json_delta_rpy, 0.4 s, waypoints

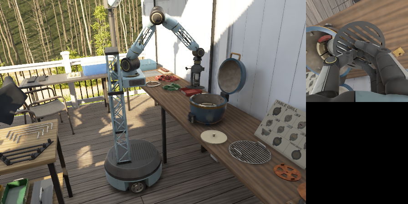R 602 -226 272, -9 -8 -99, 25 96 -10, 13, tips 0 -11 174, 30 2 173, 0 25 180, -30 3 173. Base. Camera -114 -1984 894, 17 91 -38, 98 -20 -5

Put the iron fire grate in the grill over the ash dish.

{"arm": {"position": {"x": 27.5, "y": -164.7, "z": -3.6}, "rotation": {"roll": 6.0, "pitch": -2.1, "yaw": -27.6}, "grip": 0.00, "thumb": {"thumb_x": 0.0, "thumb_y": 16.5, "thumb_z": -8.3}, "index": {"index_x": 0.0, "index_y": 0.5, "index_z": -0.2}, "middle": {"middle_x": 0.0, "middle_y": -29.9, "middle_z": -11.1}, "ring": {"ring_x": 0.0, "ring_y": -0.3, "ring_z": -0.2}}, "base": {"forward": 0.2, "left": 0.0, "turn_left": 0.0}}
